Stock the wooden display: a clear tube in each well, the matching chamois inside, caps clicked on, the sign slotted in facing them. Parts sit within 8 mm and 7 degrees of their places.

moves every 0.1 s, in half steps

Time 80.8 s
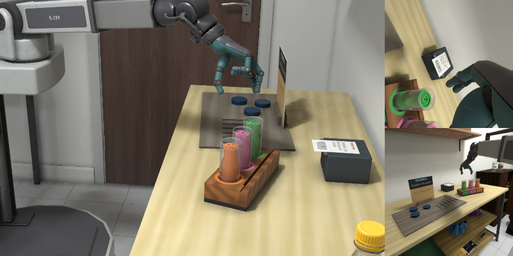C522 R533612594506591458599500515077t515502622i524593622m507594623r491531579l482532570e482568621

R514420601510492505500
R516432607512490504500
R521452614515488505500
R523474619515488505500
R522500624514490504500
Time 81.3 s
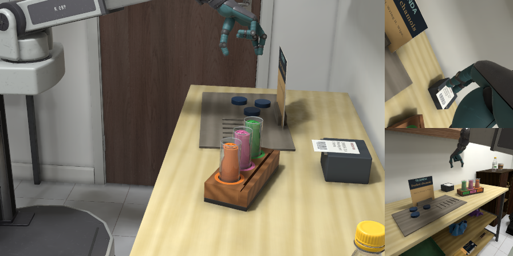C522 R537596623505595468597503524077t515502622i524594622m507594623r491531579l482532570e487553640

R518522625514490504500
R516536624515488505500
R515542622515488505500
R514546618515490505500
R511550617514490504500
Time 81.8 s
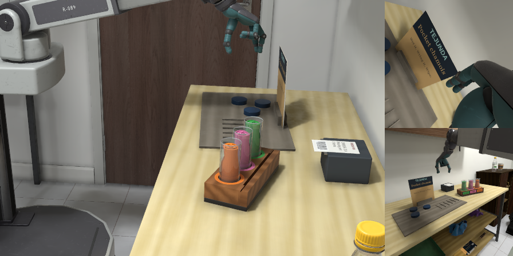C522 R541605656504598480594503533077t515502622i524594622m507594623r491531579l482532570e491560661

R511552617514490504500
R511554617514490504500
R512556612515488505500
R509560611515488505500
R509566609514490504500
